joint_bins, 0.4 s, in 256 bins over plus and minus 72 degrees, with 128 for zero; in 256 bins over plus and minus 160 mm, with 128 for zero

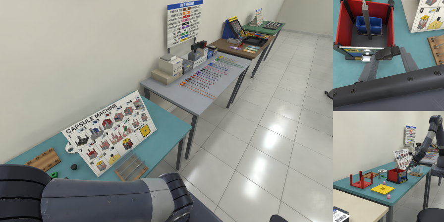R joints -66 42 104 -58 52 104, 355 293 914, 61 -27 -74, 0 -94 34, 49. Torso joints 531. Base. Camera -6 93 1560, 47 -54 -70, -75 -66 0

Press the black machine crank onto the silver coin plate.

116 148 122 102 135 194 92 128 128 128 128
